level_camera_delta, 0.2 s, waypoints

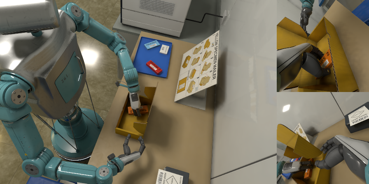R 46 883 302, 10 17 98, 96 24 -14, 40, tips 15 19 124, 21 74 126, 4 74 125. L 62 972 501, 22 97 3, -15 0 99, 40, tips 15 -20 124, 21 -75 125, 4 -76 125. Base. Camera 1843, 6 84 54, 100 -7 0

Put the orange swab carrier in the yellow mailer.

R500500500500500500499t500500500i500500500m500501500 L500500500500500500486t501500500i500501500m500501500 B500500500
